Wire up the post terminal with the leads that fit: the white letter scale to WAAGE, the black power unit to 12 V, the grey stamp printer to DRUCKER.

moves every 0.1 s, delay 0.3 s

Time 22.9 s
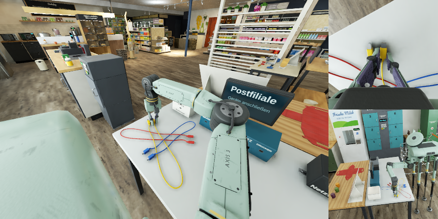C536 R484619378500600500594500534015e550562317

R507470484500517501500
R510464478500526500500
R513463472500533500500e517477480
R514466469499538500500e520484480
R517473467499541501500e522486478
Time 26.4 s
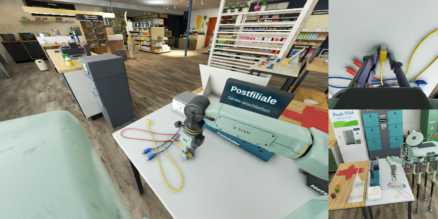C536 R527619324500600500427500431028e595560264

R501476504499497500503
R503474513500491500500
R506474523500483499505
R508481536500473499500
R510488546500465500500
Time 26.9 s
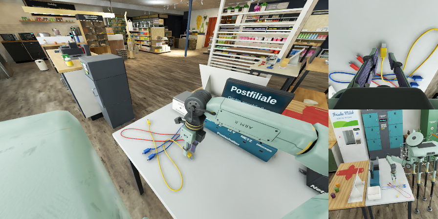C536 R527612325500600500429500430028e594558264

R511498546500466500500
R510504540500470499500
R506510527500479499500
R503514515501488500503
R502513506501495500500
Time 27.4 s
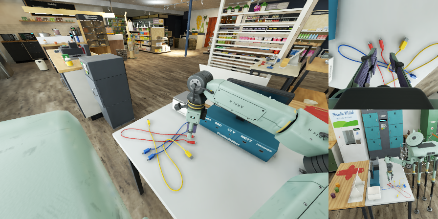C536 R531604343499600499468499405033e590560276

R501509502
R500505500
hold
hold
hold
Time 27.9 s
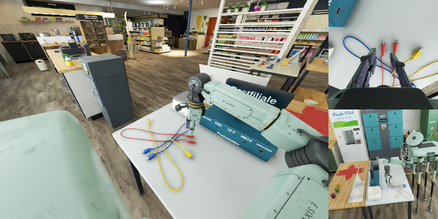C536 R533609351500600499489499401036e588565282

hold
R499507500500500500490
R499514500
R500517500501499500500
R500515500
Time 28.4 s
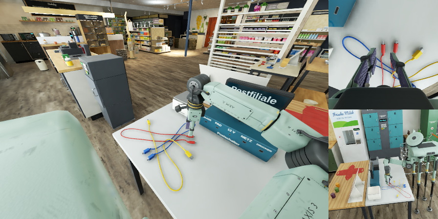C536 R533610351500600500489500401036e589565282

R500513500500500500500
R500511500
R500507500
R500504500
R500502500
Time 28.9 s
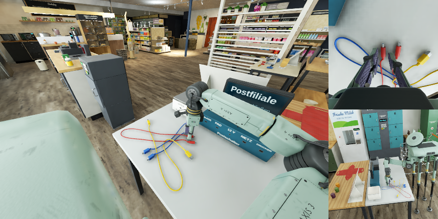C536 R533617351500600500490500401026e589569281

hold
R500500500500500500473
hold
hold
hold
hold
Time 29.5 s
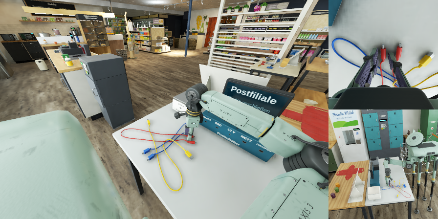C536 R533619351500600500489500401026e590570281

hold
hold
hold
hold
hold
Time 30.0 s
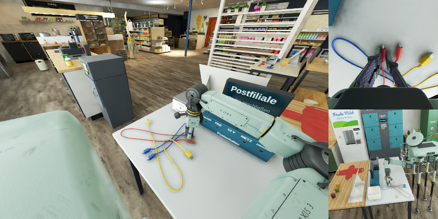C536 R533619351500600500489500401012e590570281

R496496501
R491489502
R484480503
R477472504
R469465504500502500500
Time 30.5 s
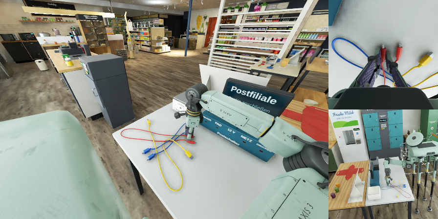C536 R532618351500600500489500401011e589569282

R464461504500505500500
R462460503500507500500
R459460503500509501500
R458462502500510500500
R457463502500512500500
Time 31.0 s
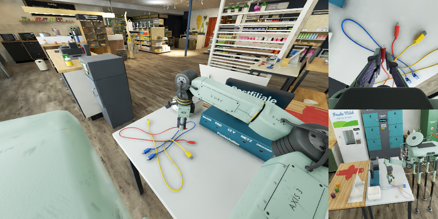C536 R519604352500600500486500401011e582560289

R455466501500515500500
R454469501500518501500
R451470502501521501500e461485519
R451472502501522500500e460491521
R451476502500523500500e458489518
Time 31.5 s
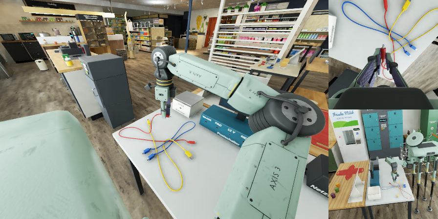C536 R498584354501600500467500406011e565546299

R451480501500524500500e458491516
R454493500501525500500e463500516
R456506500501526501500
R458521500500526501500
R461531499500525501500e478515515
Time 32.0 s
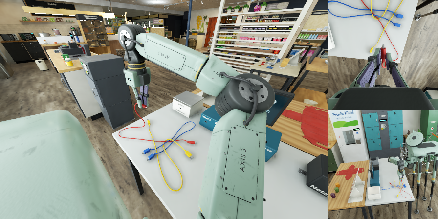C536 R472571354500600499433500426011e544539308

R467540495500521500500e485523517
R476543492501513500500
R487545486501503501500
R498546481500493501500
R511546478499484501500
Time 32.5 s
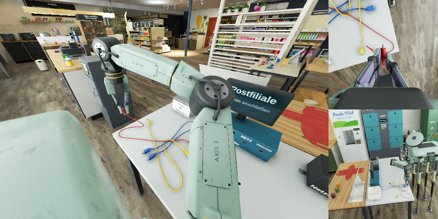C536 R452582353501600499408500462011e530545316

R518543476499478500500
R521538478500478500500
R520532481500481500500
R515527487499486500500
R510521492499491500500
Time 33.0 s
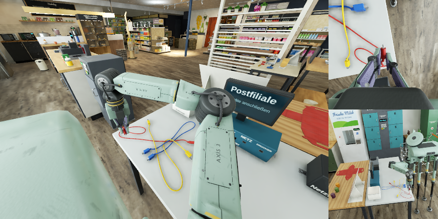C536 R452605344500600500414500448011e538555318

R504513497
R501508499
R500504500
hold
hold
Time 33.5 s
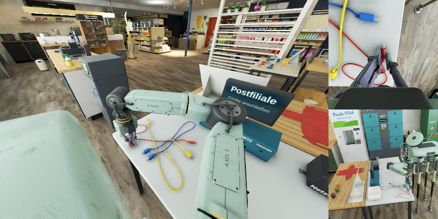C536 R459618338500600500428500431011e547562317

hold
R500500500500500500516
hold
hold
hold
